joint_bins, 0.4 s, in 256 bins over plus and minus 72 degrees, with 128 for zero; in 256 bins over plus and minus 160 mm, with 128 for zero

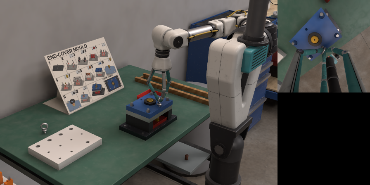R joints 78 63 -90 133 79 -86 -129, 433 -234 996, 0 0 -100, -94 -33 0, 0, tips 0 -6 196, 4 4 197, -5 4 197. Torso joints 474. Base. Camera -413 1047 1735, 55 -73 -42, -79 -61 3

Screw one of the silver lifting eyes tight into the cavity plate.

126 128 131 128 128 127 206 8 128 130 128 127 128 128 129 127 128 128 128 128 128
